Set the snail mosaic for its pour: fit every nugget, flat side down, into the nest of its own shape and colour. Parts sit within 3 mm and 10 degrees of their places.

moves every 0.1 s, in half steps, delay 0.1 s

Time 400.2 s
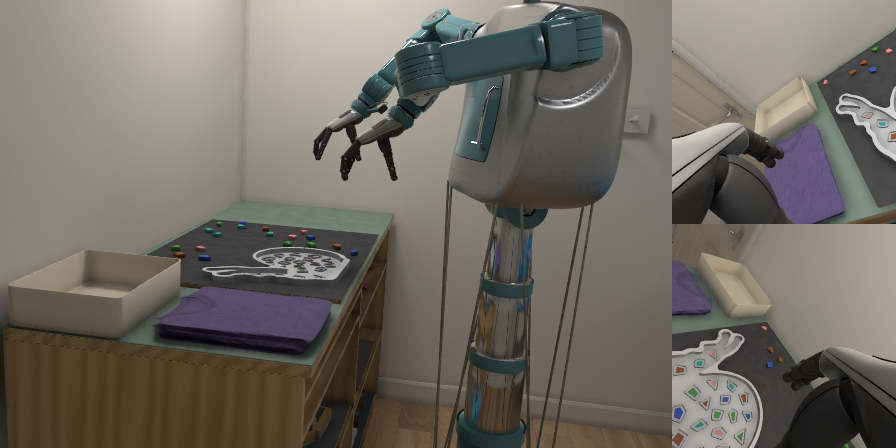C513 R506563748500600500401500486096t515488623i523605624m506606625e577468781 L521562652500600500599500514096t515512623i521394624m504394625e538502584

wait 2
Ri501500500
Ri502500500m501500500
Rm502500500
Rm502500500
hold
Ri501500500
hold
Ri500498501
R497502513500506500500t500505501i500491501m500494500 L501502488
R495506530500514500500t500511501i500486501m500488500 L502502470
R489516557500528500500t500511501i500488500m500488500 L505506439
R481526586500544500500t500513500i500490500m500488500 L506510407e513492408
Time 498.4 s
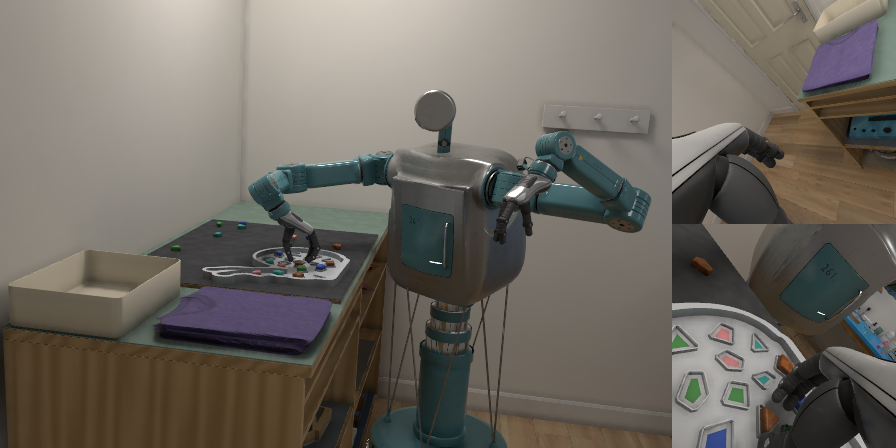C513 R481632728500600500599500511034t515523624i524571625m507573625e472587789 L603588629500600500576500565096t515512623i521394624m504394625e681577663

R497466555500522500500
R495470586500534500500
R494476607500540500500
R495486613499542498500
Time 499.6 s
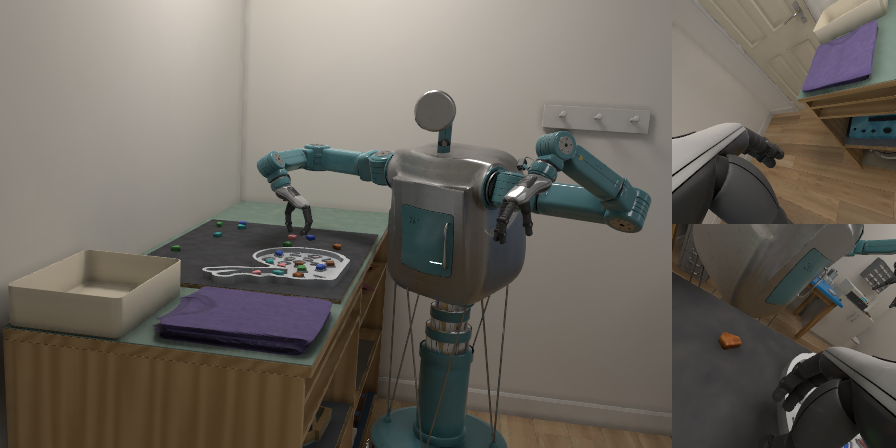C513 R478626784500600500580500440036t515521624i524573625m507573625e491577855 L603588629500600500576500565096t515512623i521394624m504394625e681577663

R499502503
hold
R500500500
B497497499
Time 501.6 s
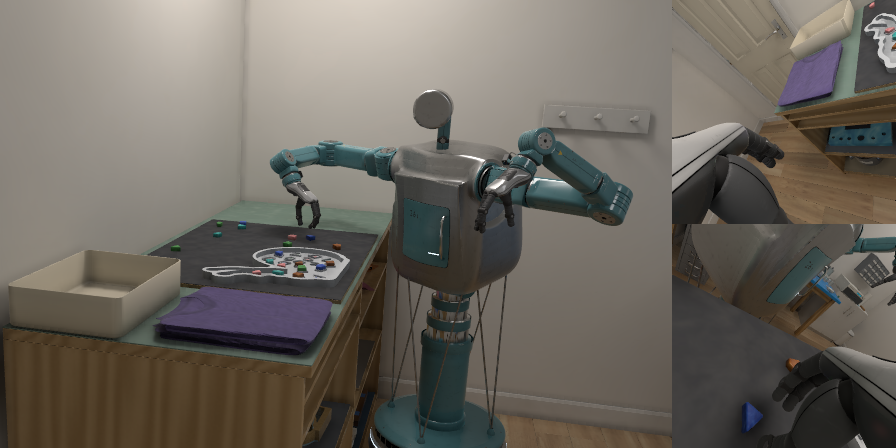C513 R485629819500600500575500434036t515521624i524573625m507573625e503576890 L599588654500600500580500560096t515512623i521394624m504394625e679577683

R511546503t500503500i500497500m500498500
R504534500t500505500i500495500m500495500
R502520499i500495500
Rt500505500i500495500m500495500
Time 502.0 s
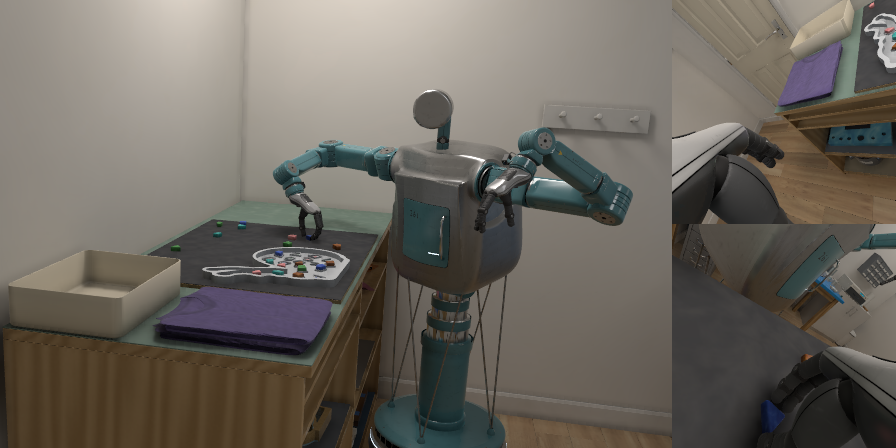C513 R487638819500600500575500434030t515524624i524569625m507569625e504577891 L599588654500600500580500560096t515512623i521394624m504394625e679577683

Rt500504500i500496500m500495500
Rt500501500i500499500m500499500
Rt501503499i499498499m500499499
R500498500
R500484500t501505499i499497499m500497499
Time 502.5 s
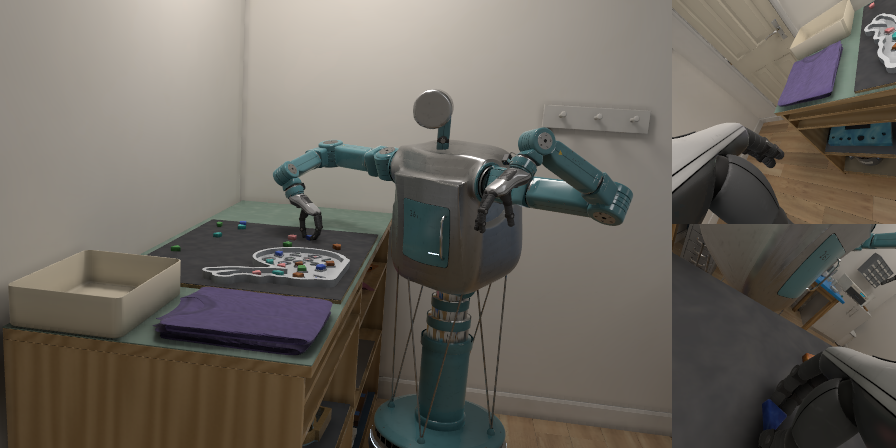C513 R487638819500600499575500434024t515527624i524566625m507566625e504577891 L599588654500600500580500560096t515512623i521394624m504394625e679577683

R499466498502500499500t500505499i500497500
R499454480502502499500m500498500
R500452457500504500500
R501456423500508500500
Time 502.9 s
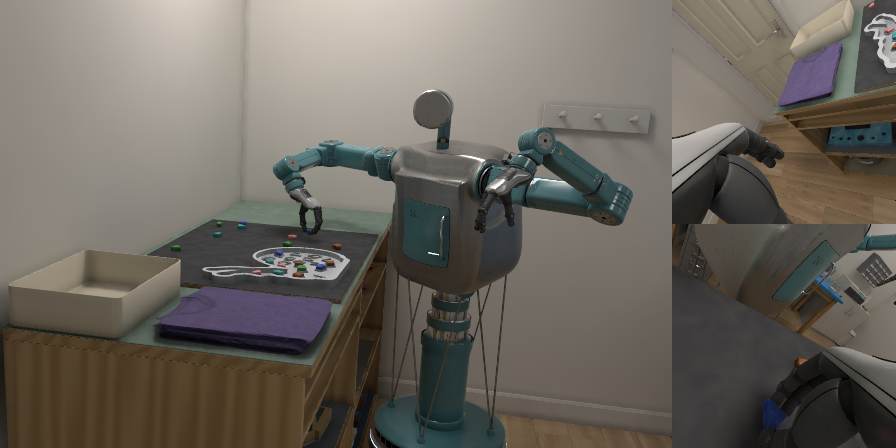C513 R487632818500600500575500434023t515527624i524566626m507566625e504576890 L599588655500600500580500560096t515512623i521394624m504394625e679577683

R502460394500512500500
R501472378500514500500
R500486377500514500500e436518414
R502492377498514501500e443510410
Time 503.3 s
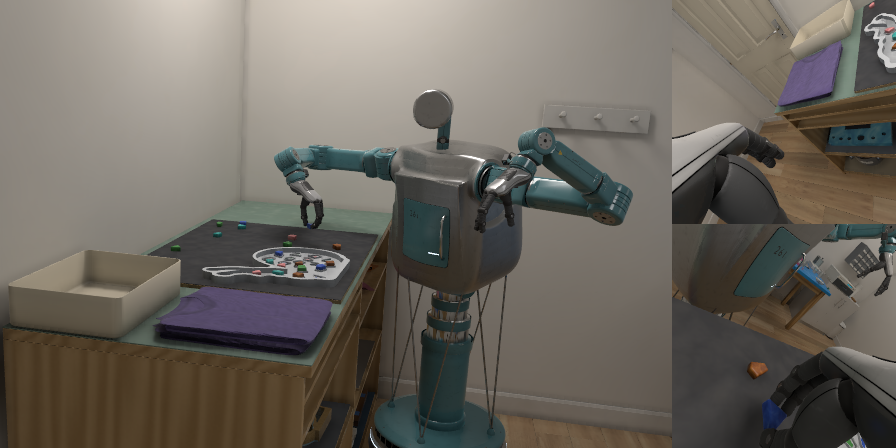C513 R488624797500600501570500428023t515527624i524566626m507566625e492580878 L599588654500600500580500560096t515512623i521394624m504394625e679577683

R502494377498514501500
R501498376498514501500
R500500377498514501500
R501500378498514501500
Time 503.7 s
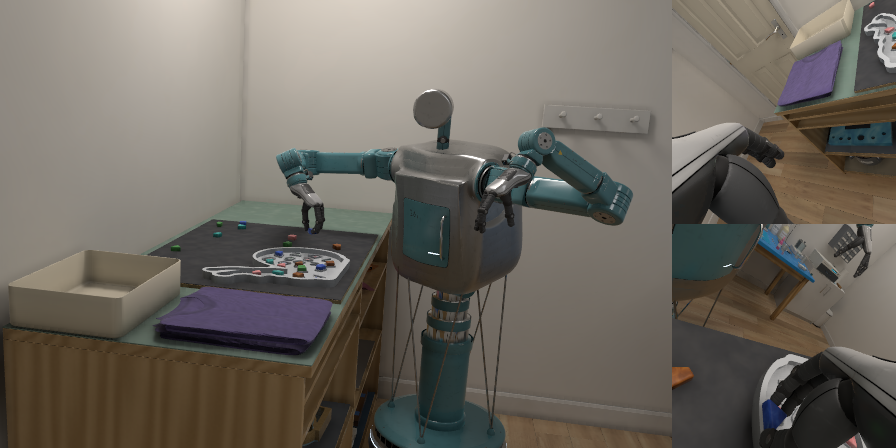C513 R489622770500600501562500421023t515527624i524566626m507566625e481583856 L599588654500600500580500560096t515512623i521394624m504394625e679577683

R500502377498516501500e481496393
R500506377498516501500e489494391
R500508377498514501500e497496389
R500510377498514501500
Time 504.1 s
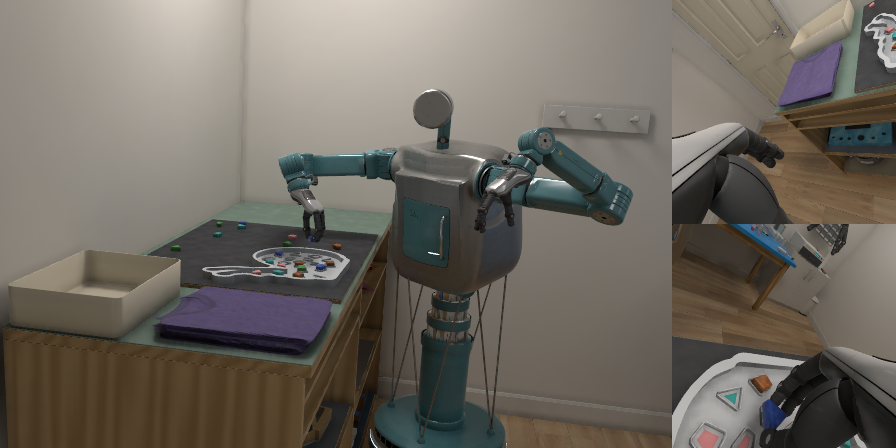C513 R490622743501600501553500415023t515527624i524566626m507566625e477583833 L599588654500600500580500560096t515512623i521394624m504394625e679577683

R500510377499514503500
R500512381499514503500
R499514388498514501500
R499512415498510501500
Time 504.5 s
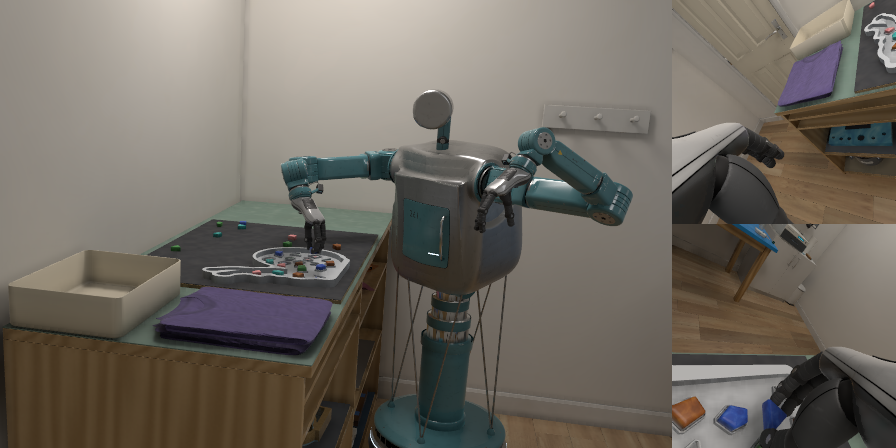C513 R491624717501600501544500410023t515527624i524566626m507566625e481583808 L599588654500600500580500560096t515512623i521394624m504394625e679577683

R499508445499506503500
R496504475
R496504493498502501500
hold
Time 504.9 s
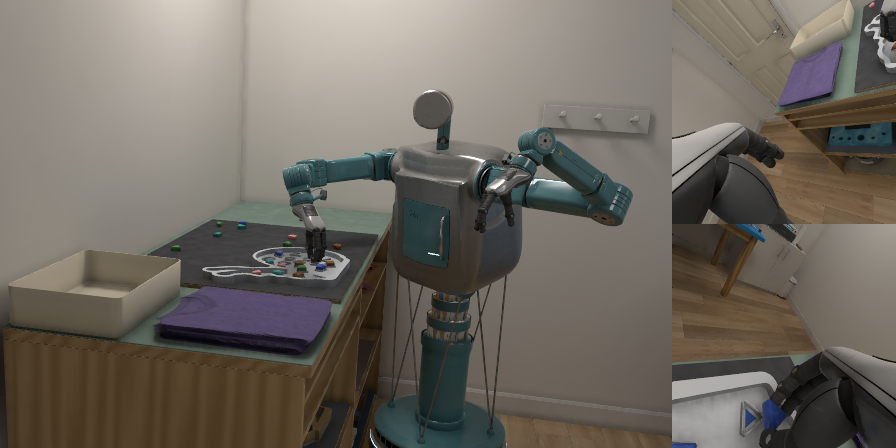C513 R491626704500600501540501408023t515527624i524566626m507566625e487583795 L599588654500600500580500560096t515512623i521394624m504394625e679577683

hold
R510522497499500503500
R520542494499502503500e501514502
R517542494e503514501
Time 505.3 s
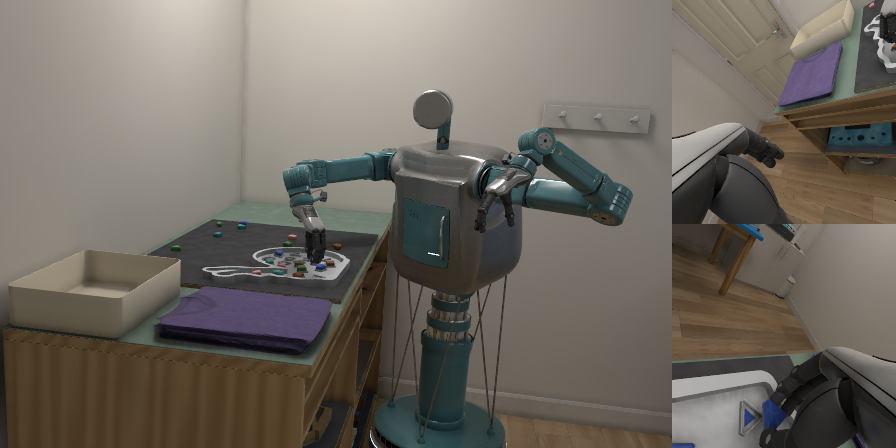C513 R491628703500600500539500408023t515527624i524566626m507566625e487584795 L599588654500600500580500560096t515512623i521394624m504394625e679577683

R507532496
R504524498
R500516500
R500510500
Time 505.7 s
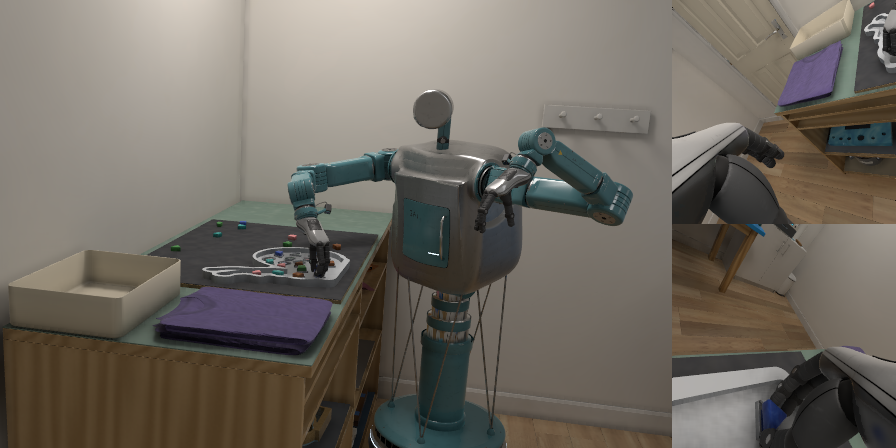C513 R494635702499600500538500408023t515527624i524566626m507566625e488587795 L599588654500600500580500560096t515512623i521394624m504394625e679577683

R500510500
hold
hold
R499504503t500503500
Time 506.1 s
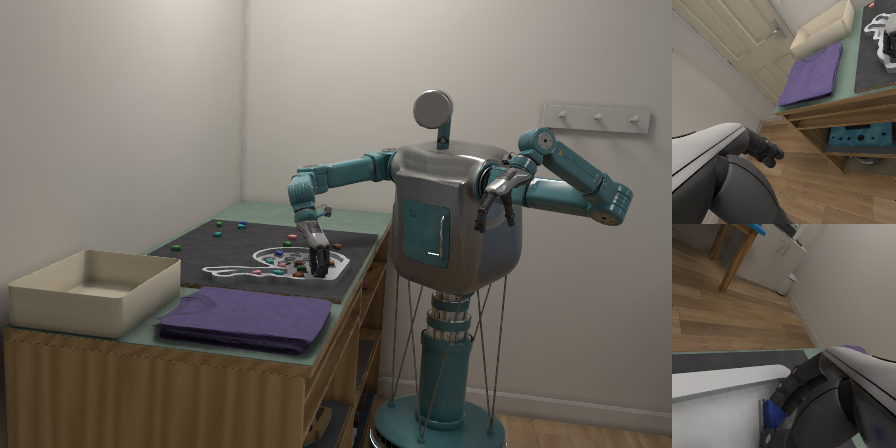C513 R494637702499600499538500408023t515527624i524565626m507566625e488588795 L599588655500600500580500560096t515512623i521394624m504394625e679577683

Rt500501500i500499500m500499500
Rt500499500i500501500m500501500
Rt500499500i500502500
Rt500498500i500502500m500502500
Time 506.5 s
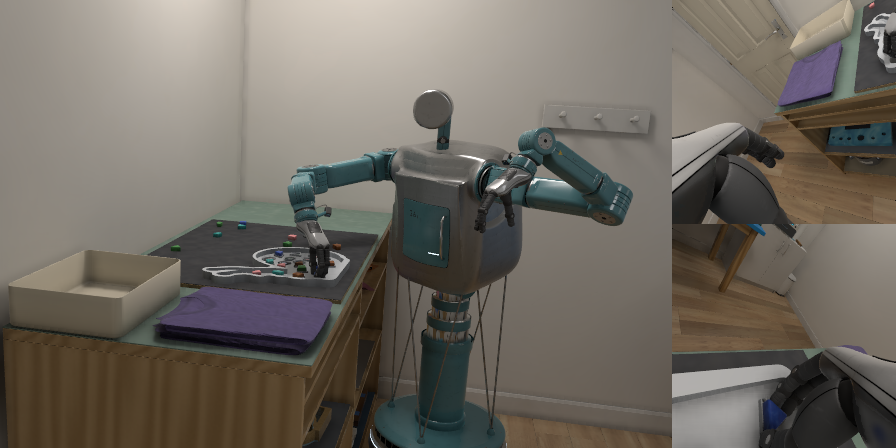C513 R494637702499600499538500408025t515526624i524566626m507566625e488588795 L599588654500600500580500560096t515512623i521394624m504394625e679577683

Rt500497500i500503500m500503500
R500504500t500496500i500504500m500504500
Ri500504500m500504500
Rt500499500i500503500
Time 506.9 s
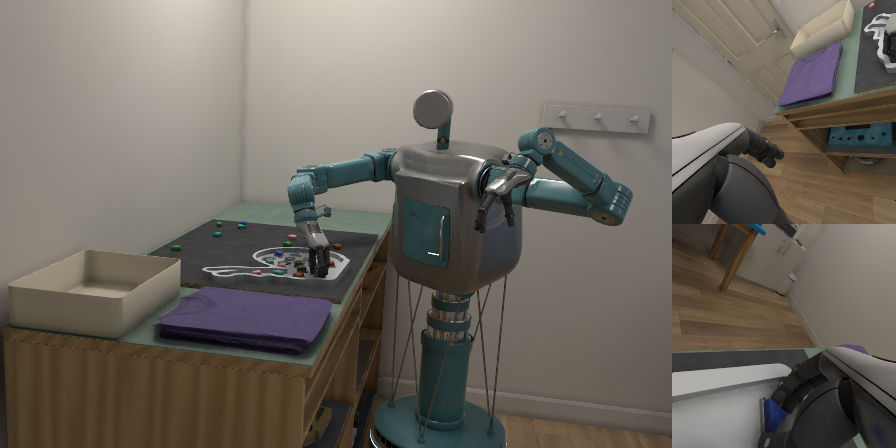C513 R494637702499600500538500408031t515523624i524570626m507569625e488588795 L599588654500600500580500560096t515512623i521394624m504394625e679577683

Ri500502500m500501500
R500496500t500499500i500504500m500502500
R500476500t501498500i500503500
R497456504501500497500t501502500i500497500m500498501
R489454517501502497500t501504499i500496499m500498500
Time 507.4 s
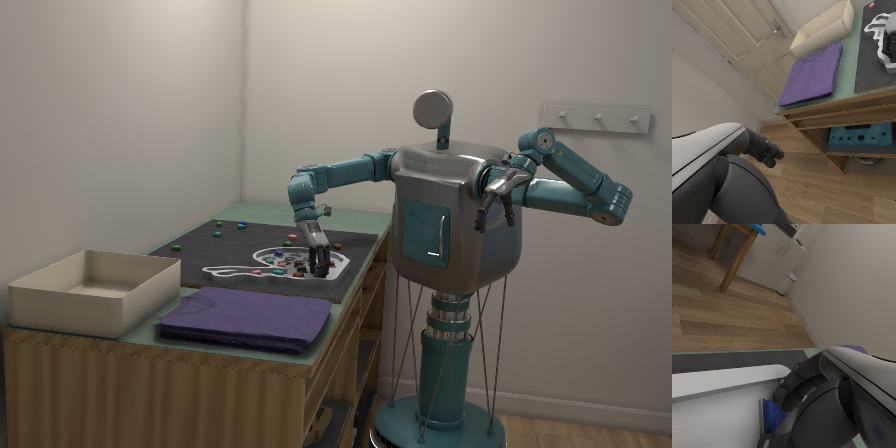C513 R494635702499600500538500408036t515522624i524574626m507572625e488587795 L599588654500600500580500560096t515512623i521394624m504394625e679577683

R474464533500506500500t500502500i500498500m500499500
R455470561500512500500t500502500i500499500m500499500e469480567
R438474586500514500500t500503500i500498500m500498500e465482590
R429482599500516500500t499500500i500499500m500499500e470492599
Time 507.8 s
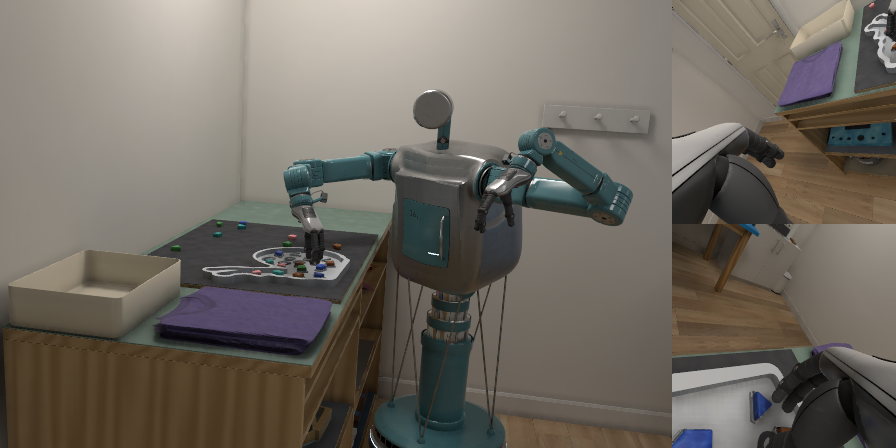C513 R488627710500600500534500406031t515524624i524571625m507571625e483583803 L599588654500600500580500560096t515512623i521394624m504394625e679577683

R428488600499516498500t500499500e478496601
R428492600502516499500
R428494600502516499500
R430496601502516499500
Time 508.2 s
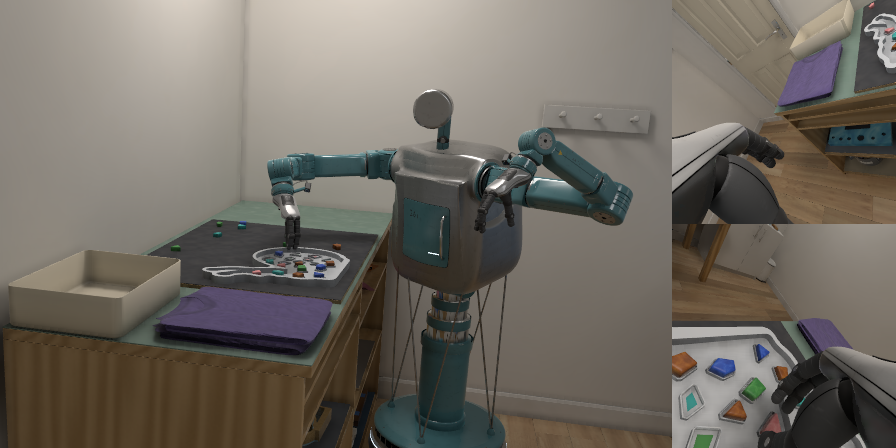C513 R472624731500600499522499402030t515525624i524569625m507569625e477581824 L599588654500600500580500560096t515512623i521394624m504394625e679577683

R430498601502516499500
R428498600500516500500e508494577
R428498600500516500500
R428500600502516499500
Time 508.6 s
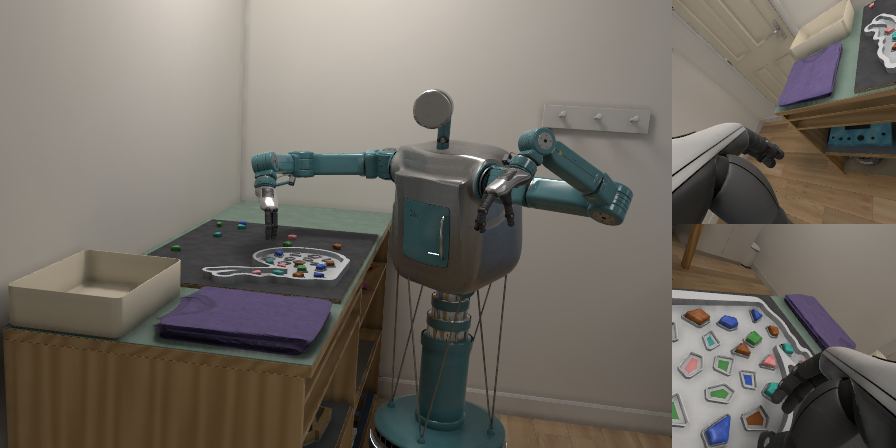C513 R456623753500600499510499401030t515524624i524569625m507570625e478581843 L599588654500600500580500560096t515512623i521394624m504394625e679577683

R428502600502516499500
R428502600500516500500
R428504600501516502500
R429504599501518502500e511494535
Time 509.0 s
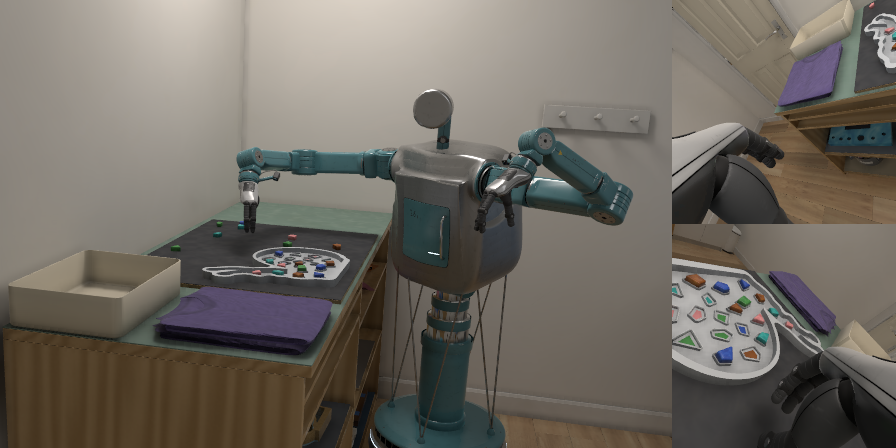C513 R440623774501600499498499400030t515524624i524569625m507570625e481582855 L599588654500600500580500560096t515512623i521394624m504394625e679577683

R429506599502518499500e508492525
R428506600500516500500e506496515
R428508600500516500500
R429510599501516502500
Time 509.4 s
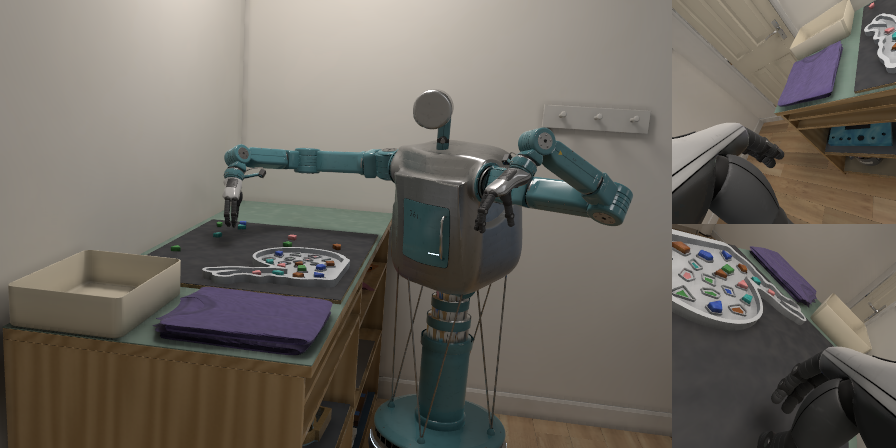C513 R424624796501600499485499401030t515524624i524569625m507570625e482581861 L599588654500600500580500560096t515512623i521394624m504394625e679577683

R436510589503516501500
R452508568502512499500
R468506543500508500500
R483504520
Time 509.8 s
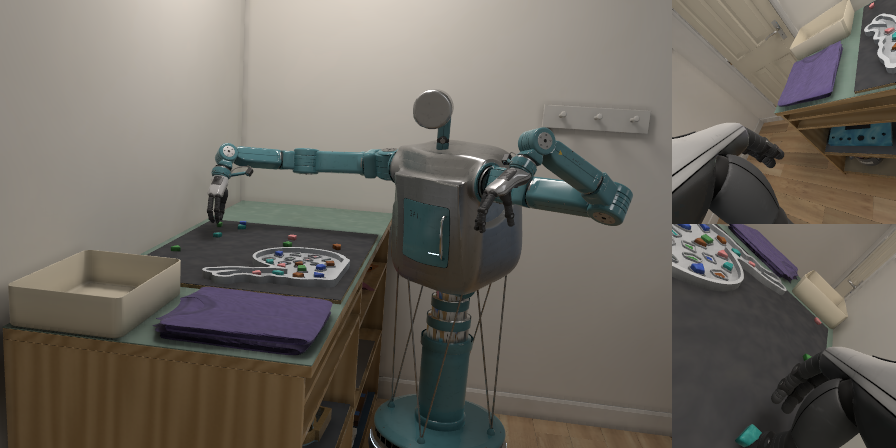C513 R411626815501600499475499403030t515524624i524569625m507570625e481581857 L599588654500600500580500560096t515512623i521394624m504394625e679577683

hold
hold
hold
R508518489503500501500
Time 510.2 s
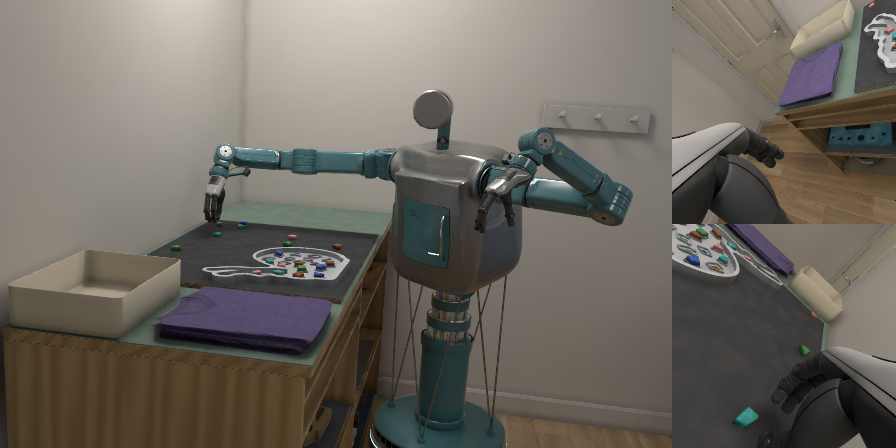C513 R408627817501600499473499404030t515524624i524569625m507570625e481581855 L599588654500600500580500560096t515512623i521394624m504394625e679577683

R515538481504500503500
R514548484
R507546492t500502500i500497500m500497500
R503534496t500504500i500495500m500495500
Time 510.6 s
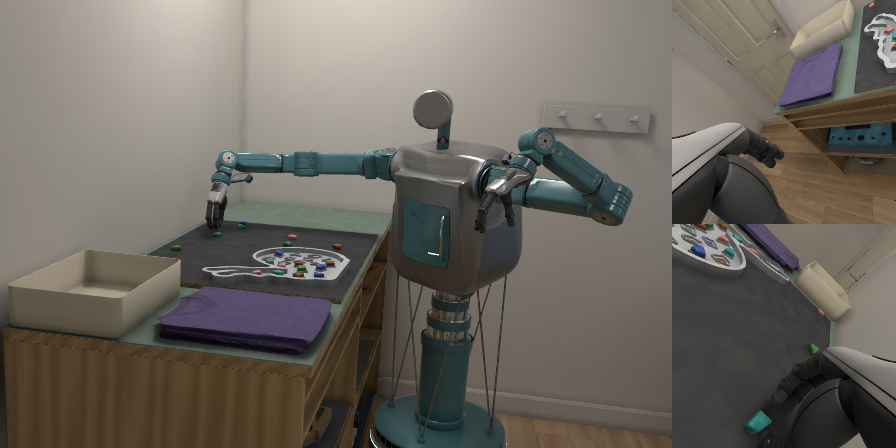C513 R411633814499600501473501404030t515524624i524569625m507570625e482584859 L599588654500600500580500560096t515512623i521394624m504394625e679577683

R502520499
Rt500504500i500495500m500495500
R500502500t500503500i500495500m500495500
Rt500503500
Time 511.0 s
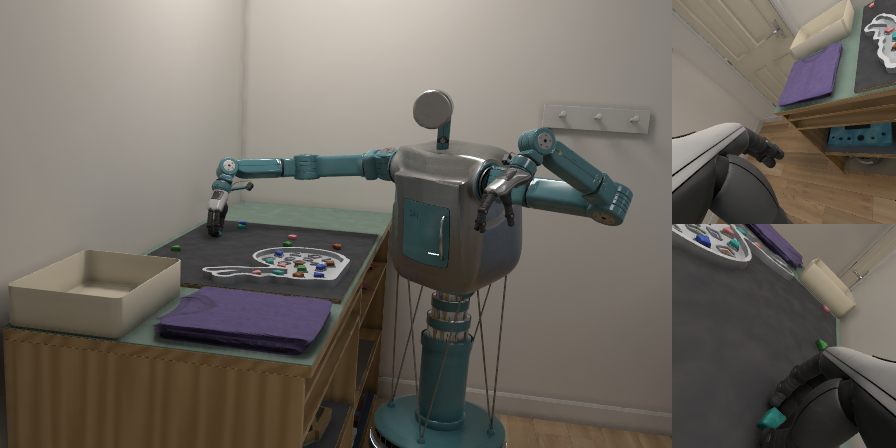C513 R411638814499600501473500404021t515528624i524564625m507564625e482586859 L599588654500600500580500560096t515512623i521394624m504394625e679577683

Rt500501500i500499500m499500500
R500498500t500504499i499499499m500499499
R500484500499500498500
R502466499t500505499i499497499m500497499
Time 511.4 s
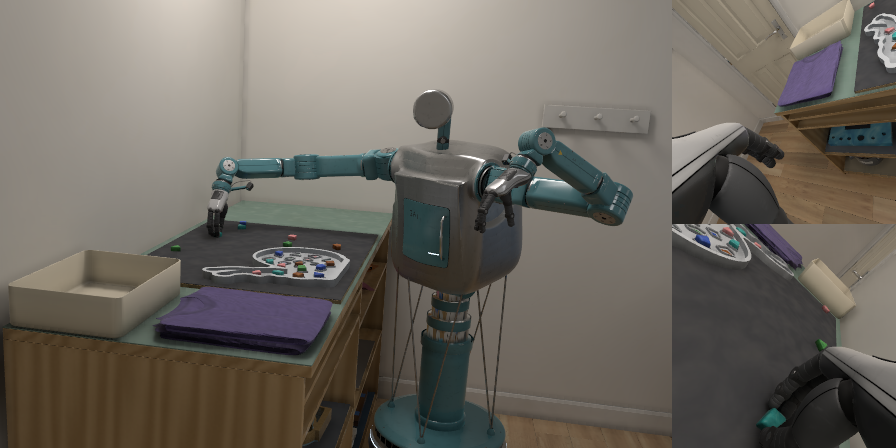C513 R411638814499600501473500404018t516529624i524562625m506563625e482586859 L599588654500600500580500560096t515512623i521394624m504394625e679577683

R513454486499506498500e509476522
R529452474500514500500
R552456453500522500500
R572462434500530500500
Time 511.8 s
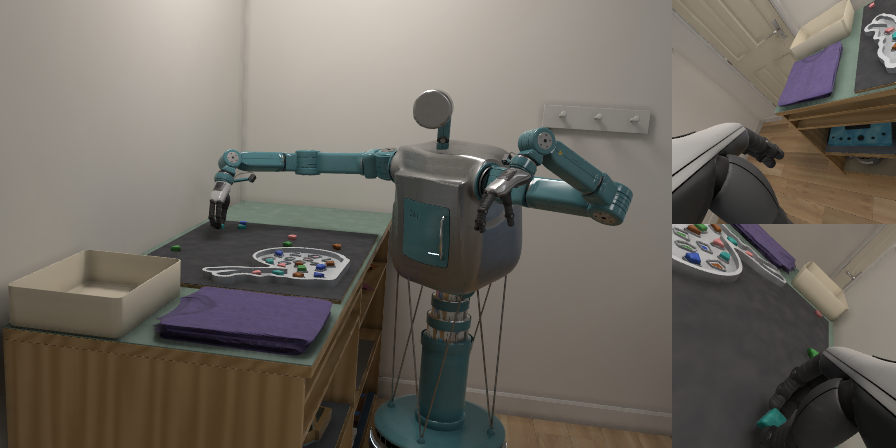C513 R414629811500600500468500405017t516529624i523562625m506562625e484582863 L599588654500600500580500560096t515512623i521394624m504394625e679577683

R583472421497534499500
R588482417497536499500
R588492417499538498500
R588494417499538498500
